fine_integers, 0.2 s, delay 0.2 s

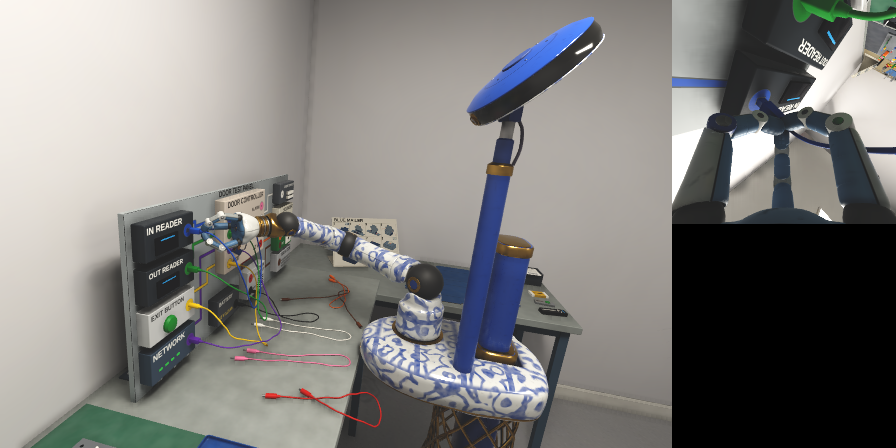R 638 278 402, 61 79 2, -79 61 4, 0, tips 0 -8 130, 8 1 135, -8 1 135. Base. Camera 137 1055 663, 19 -95 -24, -97 -22 8
63812,27823,40179,-6770,14530,7527,11,0,-806,13019,817,128,13488,-775,122,13505,0,0,0

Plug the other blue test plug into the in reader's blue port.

65660,27460,40046,-6764,14539,7504,1469,0,346,12107,-1709,-986,10999,1872,-1067,10929,-23,-1,7
